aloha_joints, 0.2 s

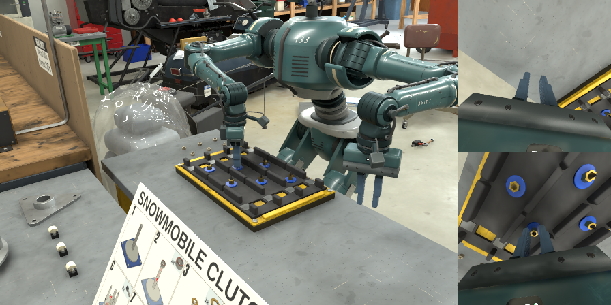R joints 90 -3 -101 82 91 -79 -59, 404 101 52, 0 0 -100, 58 81 0, 19. L joints 117 96 -117 99 87 -90 -145, 346 539 103, 1 0 -100, 51 -86 0, 21. Torso joints 308. Base. Camera 1019 1070 585, -48 -78 -40, -84 54 -5
[2.046, 1.669, -2.042, 1.729, 1.524, -1.571, -2.531, 0.19, 1.565, -0.060, -1.766, 1.424, 1.595, -1.376, -1.037, 0.17, 0.308, 0.000, 0.000, 0.000]

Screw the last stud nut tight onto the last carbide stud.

[2.041, 1.668, -2.048, 1.728, 1.522, -1.561, -2.531, 0.19, 1.550, -0.058, -1.758, 1.421, 1.580, -1.384, -1.536, 0.17, 0.311, 0.000, 0.000, 0.000]
